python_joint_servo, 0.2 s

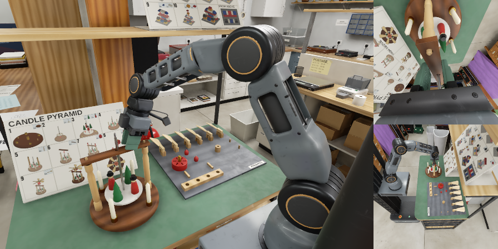R joints -26 27 92 23 56 -82, 489 274 244, -4 34 -94, -100 -9 1, 27. Torso joints 586. Base. Camera -103 389 622, 78 -42 -47, -47 -88 2
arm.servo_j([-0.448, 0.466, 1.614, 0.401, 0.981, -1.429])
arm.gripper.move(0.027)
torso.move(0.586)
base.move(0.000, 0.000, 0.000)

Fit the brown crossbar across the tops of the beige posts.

arm.servo_j([-0.448, 0.470, 1.621, 0.405, 0.970, -1.434])
arm.gripper.move(0.018)
